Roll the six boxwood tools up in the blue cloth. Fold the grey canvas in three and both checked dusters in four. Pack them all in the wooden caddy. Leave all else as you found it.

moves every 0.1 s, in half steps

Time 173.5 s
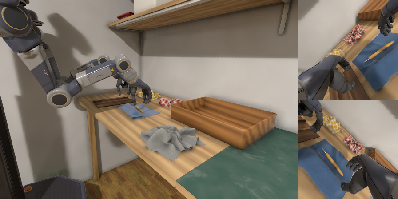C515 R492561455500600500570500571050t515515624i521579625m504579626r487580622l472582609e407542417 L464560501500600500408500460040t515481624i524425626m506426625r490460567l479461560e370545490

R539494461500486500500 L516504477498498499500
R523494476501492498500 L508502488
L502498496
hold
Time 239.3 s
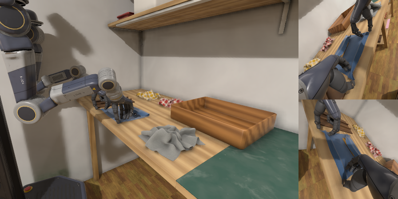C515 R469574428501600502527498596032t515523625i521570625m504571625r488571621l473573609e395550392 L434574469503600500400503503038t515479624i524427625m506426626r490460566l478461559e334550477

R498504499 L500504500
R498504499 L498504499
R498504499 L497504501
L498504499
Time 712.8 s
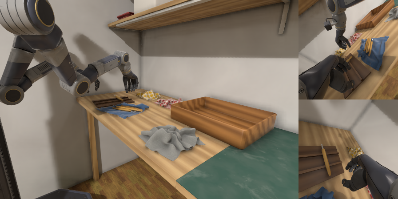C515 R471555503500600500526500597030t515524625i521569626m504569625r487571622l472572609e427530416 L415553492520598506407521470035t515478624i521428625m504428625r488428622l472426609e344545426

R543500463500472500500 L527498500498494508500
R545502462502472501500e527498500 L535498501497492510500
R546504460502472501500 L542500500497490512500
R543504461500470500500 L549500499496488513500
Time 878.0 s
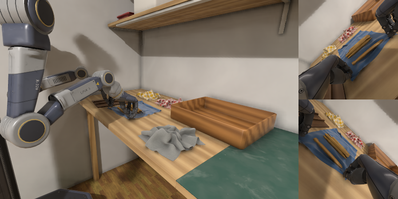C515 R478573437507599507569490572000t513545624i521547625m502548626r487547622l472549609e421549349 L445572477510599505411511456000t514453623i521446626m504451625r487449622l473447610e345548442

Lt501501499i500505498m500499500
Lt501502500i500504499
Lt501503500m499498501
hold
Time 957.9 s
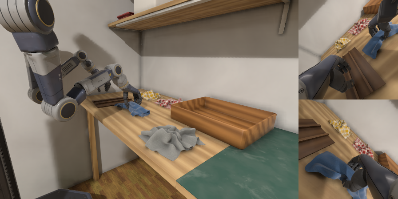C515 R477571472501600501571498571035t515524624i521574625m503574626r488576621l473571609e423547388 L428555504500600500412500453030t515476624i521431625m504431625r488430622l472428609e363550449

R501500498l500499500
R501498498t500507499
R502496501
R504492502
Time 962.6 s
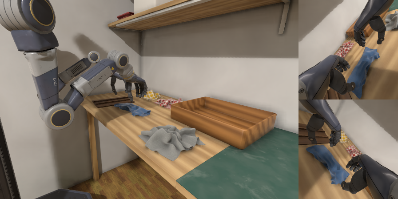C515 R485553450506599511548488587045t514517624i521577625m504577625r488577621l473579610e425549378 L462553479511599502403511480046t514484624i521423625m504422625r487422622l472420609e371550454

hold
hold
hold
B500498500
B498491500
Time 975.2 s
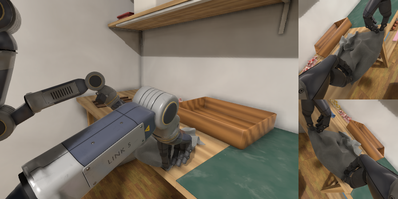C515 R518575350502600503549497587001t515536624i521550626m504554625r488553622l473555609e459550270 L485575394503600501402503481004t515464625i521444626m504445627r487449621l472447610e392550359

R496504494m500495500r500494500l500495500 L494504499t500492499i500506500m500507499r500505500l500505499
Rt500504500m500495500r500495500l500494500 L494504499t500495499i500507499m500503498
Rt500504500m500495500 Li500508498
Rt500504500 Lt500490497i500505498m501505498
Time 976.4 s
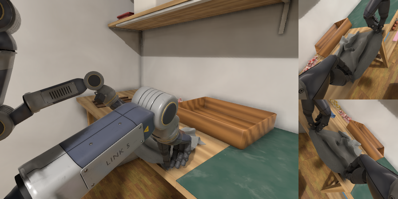C515 R518575350502600503549496587000t514545624i523549625m503546625r488547622l473549609e459549269 L485574394503600501402503481000t514461625i518446626m502448626r487453621l472451609e392549359

hold
hold
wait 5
R501498498 L498502499
R501492498 L499494502
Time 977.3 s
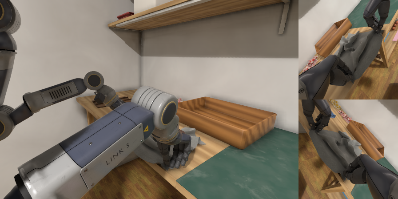C515 R518575350501600503548497587000t514549623i523548625m503546625r488547622l473549609e459550269 L485574394503600501402503481000t514461625i518446626m502448626r487453621l472451609e392549359

R502484501t505523488 L499486502
R502478501 L499482502
R500480500 L500480500i501519492
R500484500 L500484500
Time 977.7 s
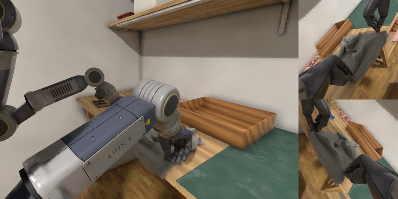C515 R519571350502600503549497587000t514549622i523548625m503546625r488547622l473549609e460550271 L485571394502600501402503481000t515460625i520446626m503450626r487453621l472451609e394550360

R500492500
Rt501494502i498502500m501505500r500504500l500504500 L500496500t503479489i496514493
Lt503482490i495512494
Ri498501500 Lt504484491
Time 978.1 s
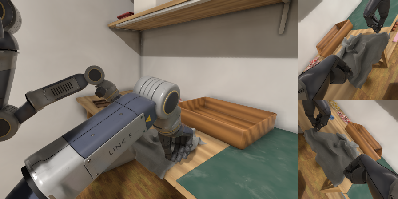C515 R519570350502600503549497587000t514547623i523552626m503548625r488550622l473551609e460550272 L485570394503600501402503481000t513446620i522452624m503453624r487453621l472451609e394550360

Rt500498500i499497499m500502501
Rt500499500 Lt503496498i498507497m501501499r500496500l500497501
Rt500498500 Ll500496500
Ri500497499 Lt503499500i499505498m501500499
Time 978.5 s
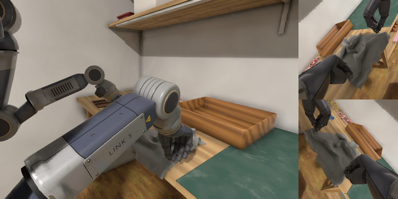C515 R519570350502600503549497587000t514547623i522553626m504549625r488551622l473553609e460550272 L485570394503600501402503481000t513446620i521451625m503452624r487451621l472449609e394550360

Rt500498500 Lt501502500i500503499m501500500
Rm499502501 Lt500509502i501500501m500498501
Rt501498500
Lt499508501i501500500
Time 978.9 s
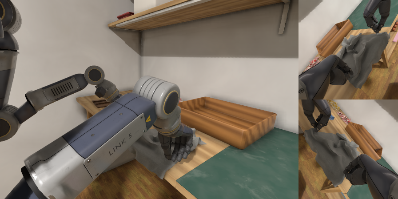C515 R519570350501600503549497587000t514547622i523552626m503549625r488551622l473553609e460550272 L485570394503600501402503481000t514448619i523451625m503453624r487449621l472447609e394550360

R497498501t500496500i501500500m499504501r500502500l500502500 L498500499499498497500t498510502i501497501m499496502r500498500l500498501
R496498500503502499500t500486502i501509502m498512503r500508500l500507500 L496498498500498496500t498519503i502489503m498488503r500491501l498491501
R494498499506504496500t500476502i502519502m499520502r500519500l499515501 L495498497500498496500t497529503i501478504m499478503r500480501l499485501
R493498497506504496500t500476501i500521501m499518500l499516500 L495496496501496494500t497533503i502478504r500483500l500483500
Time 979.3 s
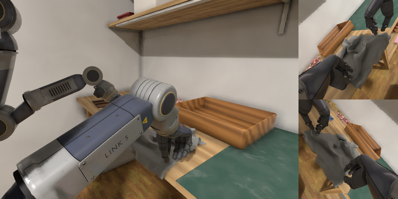C515 R518570350503600505550495587010t514535624i524560628m501560627r487559622l472559610e459550270 L485570394505600501402505480004t513461621i525441628m502443626r487440622l471439610e393550359

R493496497506504496500i499515499m501514499r500511500l500511500 L495496496503494493500t499520501i500486500m500488500r500490500l502489500
R494496499506506496500t501493500i498507498m501508499r500505499l501508499 L495498496503494493500t501508500m501492499r500494499l501492499
R494496499506506496500i498501498m501503499r500504500l501506499 L495498497502494492500t502502501i498495498l501495499
R492496498507506495500t501500500m501501499 L493496497502494492500i498497498
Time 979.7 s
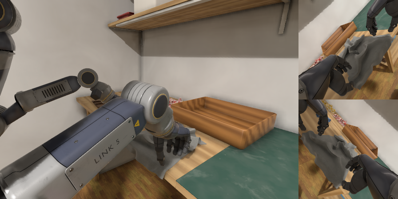C515 R517569350506599509553489584040t514519624i523574626m502574626r487571621l473573609e458549265 L484569393510599503404511475038t512480622i524428628m503428626r487428621l472426609e388549356

R492498498507506495500r500502500 L494496495502494492500m501499500
R492498498507506495500t500501500m501500500 L494496495503494490500t501499501i499500499
R493498497507506495500t500501501i499499500 L494498495503494490500
R493496497507506495500 L495498496502494492500t501499501
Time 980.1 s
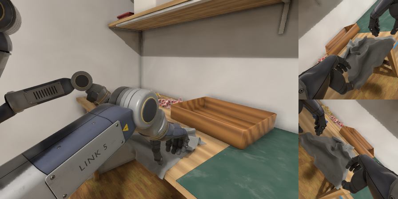C515 R516569350510598514556483581039t515520624i522573625m503574625r487573622l473575609e457547259 L483569393517598505406518471038t514480623i522427626m504427626r487427621l472424609e383547353

R493498497509506495500 L495498497503494493500i499500500
R493500497509506495500 L493498497504494491500t501499501i499500499
R493500497507506495500t500492500i500509500m500508500r500509500l500508500 L494498495503496490500t501508501i499492499m500492500r500491500l500493500
R493500497507504495500t500484500i500516500m500515500r500514500l500516500 L493500497503496490500t501516500i499484499m500484499r500485501l500486500
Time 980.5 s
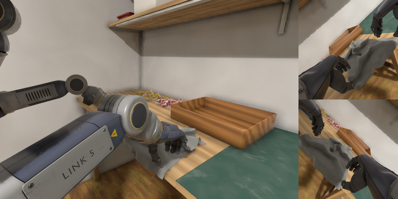C515 R515569350515597520559475577045t515517625i521577626m504577626r487578622l473580609e456545253 L482568392524597508409525468045t515483625i521423626m504423626r487422621l472420609e378545351

R495500497508504493500r500514500 L495504497504496491500r500485500
R495502496508504493500r500509500 L495504497504496491500t500509500
R494504495507504495500 L494504495504496491500m500497500
R494506495508504493500 L494504495504496491500l500499500
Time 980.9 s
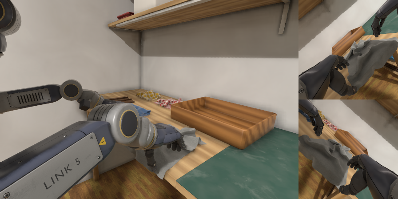C515 R514569349521595525560468573069t515505625i521588625m504588625r487589622l473591609e454543248 L482569391530595512412533466069t515495624i521411625m504411625r487410621l472410609e373542348

R495506496508504493500 L495506497503496490500
R495506496508504493500 L495506497503496490500
R495508497508504493500 L495508497505496489500
R495508496508504493500 L495508497505496489500
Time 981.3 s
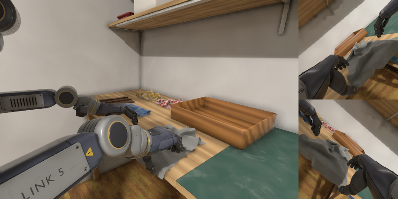C515 R513571349527592530560460569069t515504624i521588625m504588625r487589622l473591609e450540245 L481571391537592516416540464069t515495625i521411625m504411625r487410621l472409609e369539344

R497508496510504494500 L495508497505494489500
R497508496510504494500 L496508498505494489500
R496506498507504495500 L499508497503498493500
L498504499502500496500
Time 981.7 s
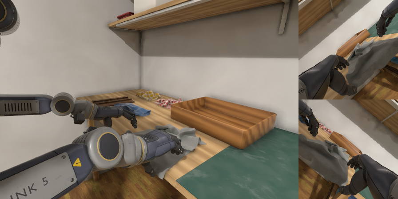C515 R513572348532588534560453565069t515504624i521588625m504588625r487589622l473591609e445539244 L481572391542588520420547463069t515495625i521411625m504411625r487410621l472409609e367537341

R498502499501500498500e483500507 L498500499
R501502498501500498500t500495500i500506500m500507500r500506500l499505498e474498512 L498502499501498498500t500506500i500494500m500494500r500494500l500494498
R502506496505504494500t500491500i500510500m500510500r500509500l499508497e464494516 L498506499503496493500t500509500i500491500m500491500r500491500l500492497
R499512497510506489500i500508500 L498512499506496487500
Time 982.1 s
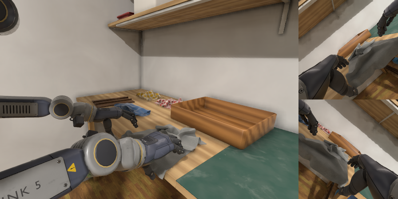C515 R513573348536586536560449562083t515498625i521596626m503596626r487596622l472596607e439538247 L481573391545586522422551463083t515502625i521404625m504404625r487404622l472404606e367536339

R496518498512506488500l500504498 L498516499507494486500
R497518496512504488500 L497518501507494486500
R499520497512504490500 L497520501507494486500
R500518500511504492500 L497520501507496486500
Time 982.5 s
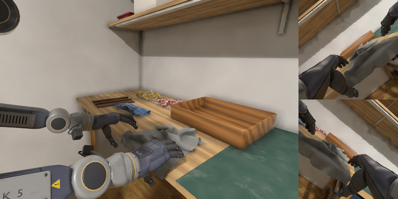C515 R513577348544579542557439555088t515495624i521597625m503598625r487598622l472598605e424535258 L480577391553579529430561462087t515504625i521402625m504402625r487402621l472402605e367534334

R500514500508504493500 L497516501505498489500
R502512501505502494500 L501512503503498495500
R507512503 L506510505
R513510506 L511510505
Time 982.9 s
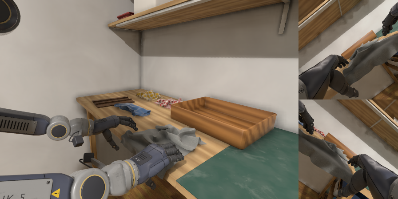C515 R514580349547576544555436553088t515495624i521597625m503598625r487598622l472598605e418533267 L481580392556577531433564463087t515504625i521402625m504402625r487402621l472402605e369535333

R514506509 L514506509
R512504508 L512504508
L505502504
hold
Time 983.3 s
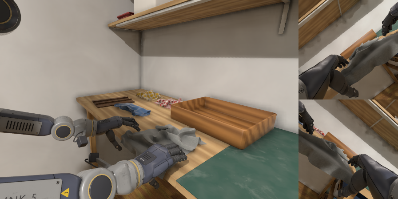C515 R516581350547577544556436553088t515495624i521597625m503598625r487598622l472598605e421535268 L483581394556577531433564463087t515504625i521402625m504402625r487402621l472402605e371537335

L500498500
hold
R502500501t500502500i500499500r500497500 Li500501500m500501500r500503500l500502501
R504500502t500508501i500496501m501498500l500498501 L504500502t500494501i500504501m500502500
R507498503t500503500i500497500m501497500l500501500 L506500505t500499500i500501500m500501500
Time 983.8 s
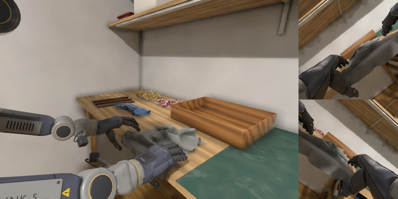C515 R517581350547577544556436553086t515496625i521597626m504598625r487597622l472598605e421536268 L483580394556577531433564463087t515504625i521403625m504402625r487403621l472402606e371537335

R506498505t500509501i500495501l500498501 L506498505t500493501i500505501m500502500
R505498504t500498499i500502499m500499500l500498501 L505498504t500498499i500504499m500505500r500505500l500503501
R502498501t500505500i500494500m500492500r500491500l500495502 L502498501t500491499i500511500m500512500r500513500l501510503
R499496497t500508499i500491499m500488500r500488500l500489502 L498498499t500492499i500510499m500512500
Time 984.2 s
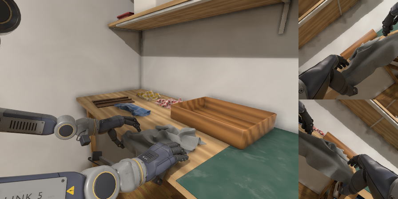C515 R518580351547577544556436553077t515502625i521593626m504594625r487594622l472595607e423537268 L485580395556577531433564463073t515497625i521410625m504409625r487410621l472407608e372538336

R497496496t500510500i500489500m500488500r500488500l500488502 L496496498t500489500i500512500m500512500r500512500l500512501
R497496496t500510500i500489500m500488500r500488500l500488501 L495496497t500489500i500512500m500512500r500512500l500513500
R495496496t500510500i500488500m500488500r500488500l500488500 L495496496t500501500i500512500m500512500r500512500l500511500
R495494496t500498500i500488500m500488500r500489500 L495494496t500495500i500502500m500501500r500504500l500504500
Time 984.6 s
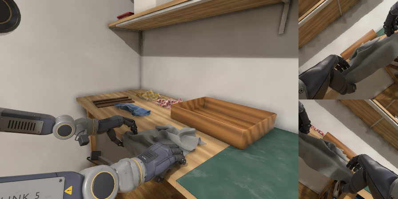C515 R517580350547577544556436553051t515512625i521578626m504578626r487577622l473579609e422536267 L484580394556577531433564463049t515489625i521426625m504424625r487426622l473423609e371537336

R495492496t500507499i500497499m500499499r500496500l500496500 L495492497t501482498i500506499m500502499r500502500l500502500
R495492496t501520497i500493499m500497499r500497500l500498500 L495494497t502470495i500510498m500503499r500501500l500502500
R494494495t502526496i500492498m500497499r500498500l500498500 L495492497t502468493i500513497m500507498r500503500l500503500
R495494496t501516497i500493499r500496500l500496500 L496490498t501476495i500509498m500506499r500505500l500505500
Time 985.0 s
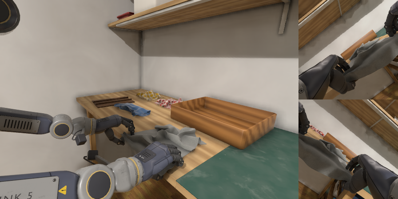C515 R516578349547577544556436553034t516522624i521569625m504572625r487571622l473573609e421535266 L482579393555577531432563462032t516478624i521435624m504428624r487428621l473426609e370536335

R499494497t500507499i500498500m500496500r500495500l500494500 L500490500t500485497i500504500m500505500r500506500l500506500
R500494500t499502500m500497500r500494500l500494500 L503490504t499494499i500499501m500502501r500506500l500506500
R500496500 L501492503t499499501i500497502r500505500l500505500
R499496497t499497501i500504501m500502501r500504500l500505500 L499492502t498504501i500492502m500497501r500501500l500501500
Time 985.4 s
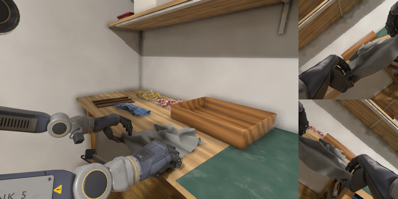C515 R515577349547577544556436553027t516525623i521567625m504567624r487565622l473567609e420534265 L481578393556577531433564463024t517474623i521437624m504432624r487435622l472433609e369535334

R497496496t499497501r500506500 L498494499t498503501r500494500l500494500
R497498496t499497501 Lt498502501
Rt500499500 L498500499
L498500499
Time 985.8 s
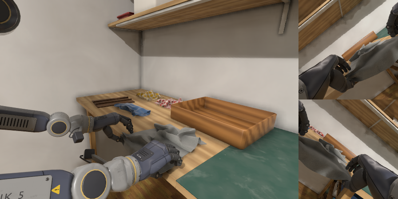C515 R515577348547577544556436553033t515523624i521570625m504570625r487571622l473573609e420534265 L481577393556577531433564463033t515478625i521430625m504430625r487429622l472427609e368535334

Rt500501500 L500500500t500499500
L500500500498500504500
L502502501493500514500
L504500502487500523500
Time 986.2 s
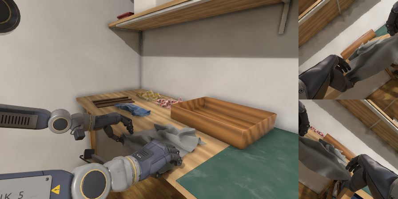C515 R515577348547577544556436553032t515523624i521570625m504570625r487571622l473573609e420534265 L481577393550582528428558460032t515477625i521430625m504430625r487429622l472427609e369535334

L504500502486500524500
L504500502488500521500t500502500i500498500m500498500r500498500l500498500
L505500503492500516500
L507498503494500513500t500504500i500496500m500496500r500496500l500496500
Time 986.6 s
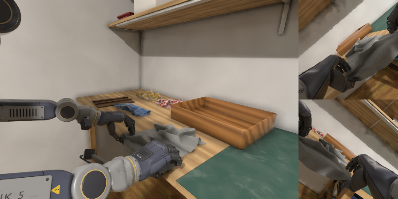C515 R515577348547577544556436553032t515523624i521570625m504570625r487571622l473573609e420534265 L482578393537590521421543456035t515478625i521429625m504428625r487428622l472426609e373538335

L505498503495500511500
L505498503496500509500t500504500i500495500m500496500r500496500l500496500
L505498503495500506500
L505498503495500506500t500504500i500496500m500496500r500496500l500496500
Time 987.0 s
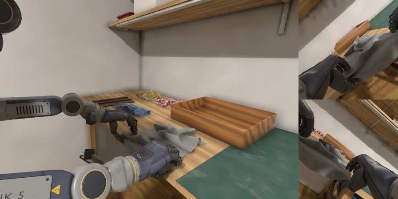C515 R515577348547577544556436553032t515523624i521570625m504570625r487571622l473573609e420534265 L483578394532593517418536455044t515482625i521424626m504424625r487423622l472421609e376540337

L505498503497500507500t500504500i500497500
L505498504497500505500t500504500i500496500m500496500r500496500l500496500
L505498503497500505500t501504500i500496500m500497500r500496500l500496500
L506500501497500505500
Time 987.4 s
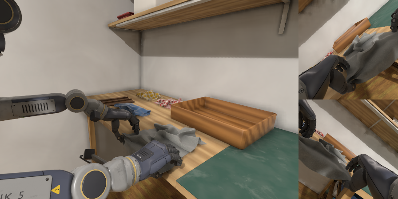C515 R515577348547577544556436553032t515523624i521570625m504570625r487571622l473573609e420534265 L484577394527595515417531454053t515487625i521419626m504419625r487419622l472416609e379542340

hold
hold
hold
L500500500498500504500i500501500l500501500
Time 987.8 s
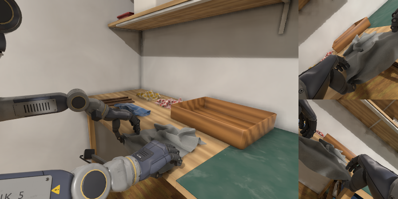C515 R515577348547577544556436553032t515523624i521570625m504570625r487571622l473573609e420534265 L484578394526595515417530454054t515488625i521418625m504419625r487418622l472416609e379543341

L502500501497500507500t500502500i500498500m500497500r500498500l500498500
L503500504497500507500
L504502502497500505500t500504500i500496500m501495501r500496500l500496500
L505502503496500503500i500497500m501495501l501499500
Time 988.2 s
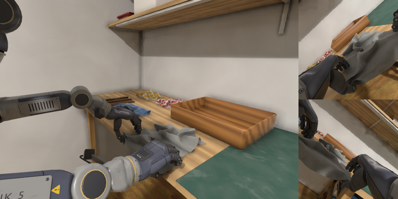C515 R515577348547577544556436553032t515523624i521570625m504570625r487571622l473573609e420534265 L485578395522597513415525453060t515491625i521416626m504415625r487415622l472412609e382544343

L505502503496500503500t500504500i500496500m501494501r501496500l501497500
L505502503497500505500t500504500i500496500m500493500r501496500l501499500
L505502503t500505500i500495500m500493500r500496500l500497499
L505502503498500504500t500505500i500496500m500493500r500496500l500496499
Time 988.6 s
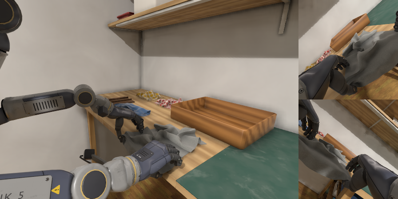C515 R515577348547577544556436553032t515523624i521570625m504570625r487571622l473573609e420534265 L486578396520597511415522453072t515496625i521410626m505407625r488410622l473410609e384546345

L505500503498500504500t500505500i500495500m499493500r500495500l500494498
L505500503498500504500t500504500i500496500
L505500503498500504500i500496500
Li500499500m500498500r500502500l500502501
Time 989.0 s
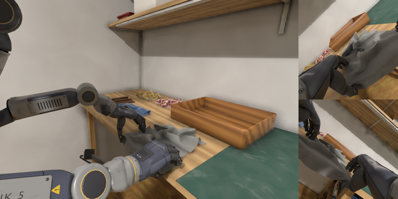C515 R515577348547577544556436553032t515523624i521570625m504570625r487571622l473573609e420534265 L487578396517598510414520452081t515500625i521406626m504402625r488406622l473405607e386547348

Lt500495500i500503500m500502500r500504500l500503501
Lt500488500i500507500m500504500
Lt501482500i500511501m500506500
Lm500506500r500502500l500501501
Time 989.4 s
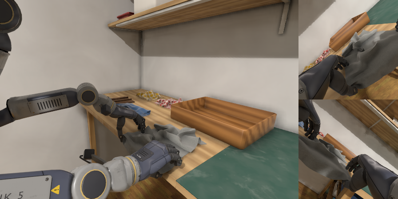C515 R515577348547577544556436553032t515523624i521570625m504570625r487571622l473573609e420534265 L487578396517598510414520452074t515497625i521410626m504405625r488410622l473408608e386547348

Lt500488500i500506500r500503500l500502501
Lt500492500i500503500l500503501
Lt500494500r500502500l500503501
Lt500494500r500502500l500502500
L499500502503500493500t500495500i500501500r500501500l500501500
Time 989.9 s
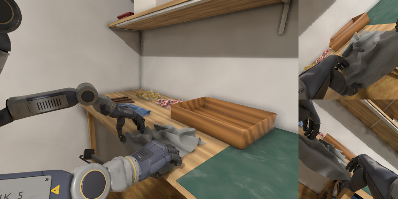C515 R515577348547577544556436553032t515523624i521570625m504570625r487571622l473573609e420534265 L487577396517598510414520452071t516497625i521412626m504408625r488413622l473412609e386547348

L496496498508500484500t499498500i500499500r500498500l500498499
L493492497512500479500t499500500i500497500r500496500l500495499
L493492497512500479500t499500500i500499500m500502500r500498500l500498500
L491496496511500483500t500496500i500501500m500501500r500504500l500503501
